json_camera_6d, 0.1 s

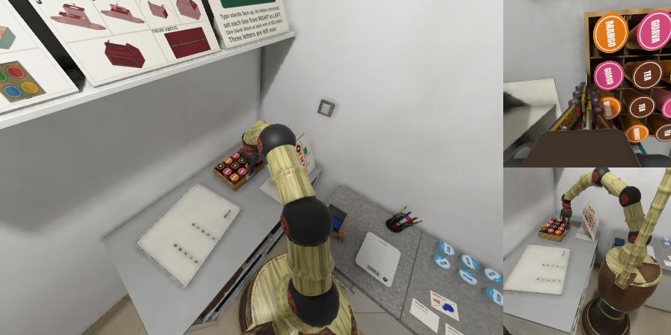R -7 27 1102, 1 66 75, -72 -51 46, 0. Base. Camera 1752, 0 -66 -76
{"arm": {"position": [-0.007, 0.027, 1.102], "rotation": [-0.693, 0.548, -0.469, -0.721, -0.514, 0.465], "gripper": 0.000}, "base": [0.000, 0.000, 0.000]}

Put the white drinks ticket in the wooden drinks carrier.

{"arm": {"position": [-0.007, 0.029, 1.104], "rotation": [-0.693, 0.544, -0.473, -0.721, -0.509, 0.470], "gripper": 0.015}, "base": [0.000, 0.000, 0.000]}
